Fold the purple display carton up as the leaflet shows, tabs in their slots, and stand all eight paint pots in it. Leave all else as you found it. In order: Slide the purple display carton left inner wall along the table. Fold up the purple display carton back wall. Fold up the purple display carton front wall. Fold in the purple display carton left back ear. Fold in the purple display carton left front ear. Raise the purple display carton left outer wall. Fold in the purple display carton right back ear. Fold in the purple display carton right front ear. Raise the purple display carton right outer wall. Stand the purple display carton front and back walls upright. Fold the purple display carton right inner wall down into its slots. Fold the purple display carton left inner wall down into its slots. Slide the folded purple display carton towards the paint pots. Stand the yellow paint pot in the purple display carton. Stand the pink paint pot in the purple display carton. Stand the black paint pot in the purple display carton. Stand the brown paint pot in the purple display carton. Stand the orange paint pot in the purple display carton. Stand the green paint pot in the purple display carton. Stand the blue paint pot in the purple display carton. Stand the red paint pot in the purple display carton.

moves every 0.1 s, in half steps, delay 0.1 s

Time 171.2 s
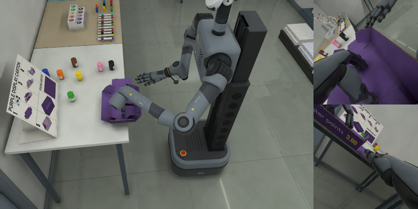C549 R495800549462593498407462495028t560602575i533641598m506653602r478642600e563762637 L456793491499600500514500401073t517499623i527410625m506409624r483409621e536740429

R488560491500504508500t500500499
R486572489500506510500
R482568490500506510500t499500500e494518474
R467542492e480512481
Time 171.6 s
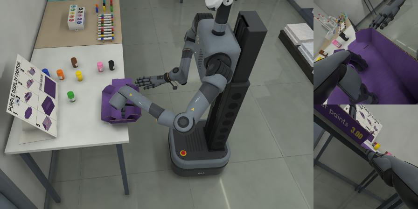C549 R493812547457590500410457500028t559603574i533643597m506653602r478644597e563766631 L456793491499600500514500401073t517499623i527410625m506409624r483409621e536740429

R450514495e473506485 Lt499498501
R442504493500500500500e472504487
R448492492500500498500e474502488
R473460494500500490500e484498500
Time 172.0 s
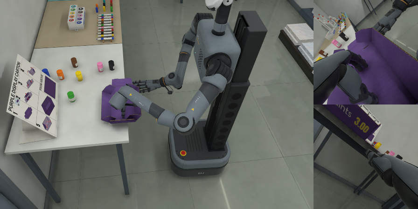C549 R484815546455589500411455500028t558603574i533643597m506653602r478644597e559767629 L456793491499600500514500401073t517499623i528410625m506409624r483409621e536740429

R493430494499498485500e489492512
R494436501502486484500i500501499 Lt499496500
R482456506501476486500i500501498 Lt499495500i500501500
R476470507501472488500
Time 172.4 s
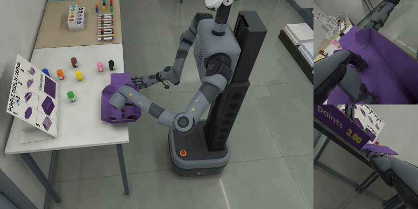C549 R482805546463593499407463496027t558603574i533641599m506653602r478644597e555765631 L456793491499600500514500401074t517499623i528409625m506409624r483409621e536740429

R476470505501470488500 Lt500495501
R477472501503470486500i500503496 Lt500496501
R475476500503470486500
R473478500503470486500i500502498
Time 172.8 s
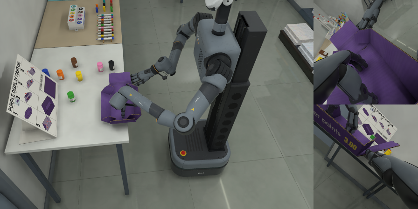C549 R478798547473596493407472475028t558603574i533641598m506653602r478644597e549756639 L456793491499600500514500401074t517500623i528410625m506409624r483409621e536740428

R472480498505470489500 Lt500497500i500499500
R472484496504470491500
R471486493504470493500t499500500i500501499e458448515
R473492492501468494500t499500500i500502498
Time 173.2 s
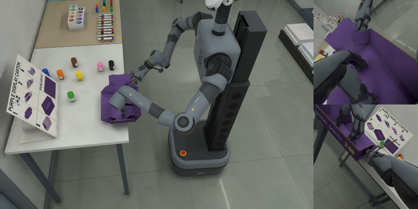C549 R473794547483598491413481454028t559603574i533642597m506653602r478644597e541746644 L456793491499600500514500401074t517500623i528410625m506409624r483409621e536740428

R479498485500470498500t499501500
R486506472500476500500
R492514461500484500500i500502497
R495514466t498501500
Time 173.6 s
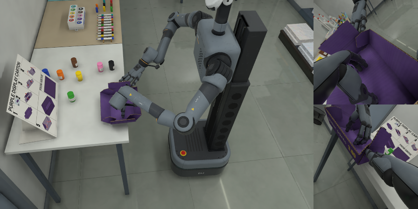C549 R469793544487598489424483437028t560603574i533642597m506653602r478644597e534739644 L456793491499600500514500401074t517500623i528409625m506409624r483409621e536739429

R496508489500494498500
R494502536500486498500t499500500
R489500573502480498500t501500500 L503524497
R496506579500482500500t499500500i500501499 L503514497
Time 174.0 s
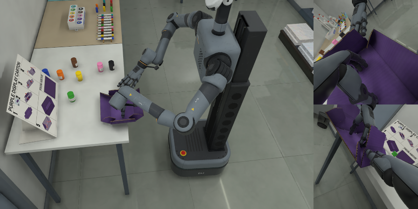C549 R469794544487598487429482432029t559603574i534645594m506653602r478644597e533738645 L456793491499600500514500401074t517500623i528409625m506409624r483409621e536739429

R508514565498486502500i500499501 L495506495
R516520557498488502500i500498502 L467504484
R515518549498490502500i500498503 L440502476t499499501
R507512530 L433504480
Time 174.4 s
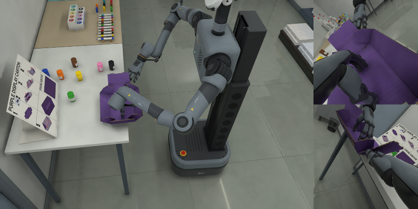C549 R470796558488598484437480425028t558603574i533644595m506653602r478644597e539725653 L454793490500600501514501401072t519498623i528409625m506409624r483409621e534739430

R499506512500498500500 L439504488
R498502500 L446504494t497499500m500499500
L448506492
L448506492t497498500
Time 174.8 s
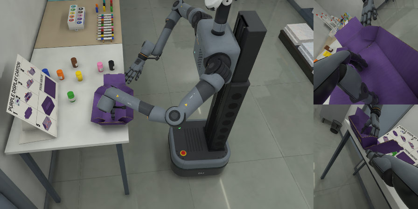C549 R471797562487598483440479423028t558603574i533643596m506653602r478644597e541723655 L441792487500600502514502401074t518499624i528409625m506409624r483409621e525737438

L456500496
L483482502t497497500
L511462507
L528450504t501500500e519490461
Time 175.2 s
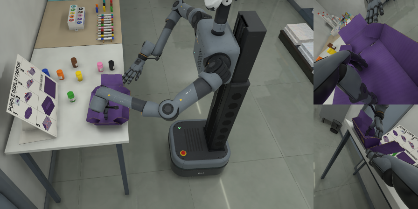C549 R471797562488598483440479423028t558603574i533643596m506653602r478644597e541723655 L433791487500600502514502401073t515498624i528409625m506408624r483409621e519735444

L528452504
L516472504
L503492503
hold
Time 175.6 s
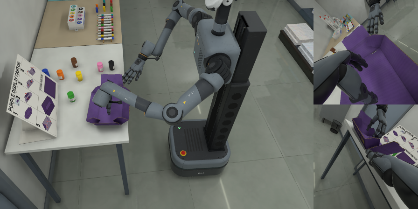C549 R471797562487598483440479423028t558603574i533643596m506653602r478644597e541723655 L438782488499600502514503401072t516498624i528409625m506408624r483409621e522733437

hold
hold
hold
R502500500 L502498500
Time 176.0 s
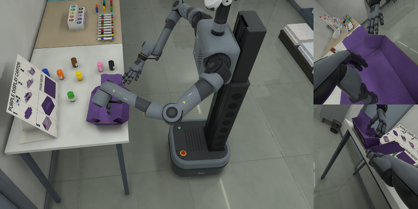C549 R471797562488598484440479423028t558603574i533643596m506653602r478644597e541723655 L438782488500600503514503401072t516498624i528409625m506408624r483409621e522733438

R504498501
L502498500
hold
hold
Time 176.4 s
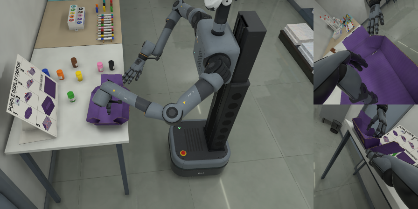C549 R471797562488598483440479423028t558603574i533643596m506653602r478644597e542722655 L438782488500600503514503401072t516498624i528409625m506408624r483409621e523733437

R500500500
R502500498 L500498500
R517504479500504500500 L496468499494494499500
R537508457500510500500 L491428496490484498500
R550506444500510500500 L490432498489476495500
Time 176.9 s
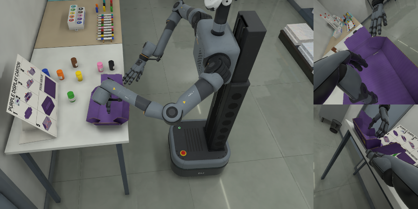C549 R474798559487598484438480424028t558603574i533643596m506653602r478644597e542725655 L437777488500600500517500402072t516498624i528409625m506408624r483409621e522732437

R554502443500508500500e518558484 L489462502491470494500
R557498441500506500500e513552480 L489490504494468492500
R557492439 L487498503495468493500
R545488430498496502500 L489500504495468493500
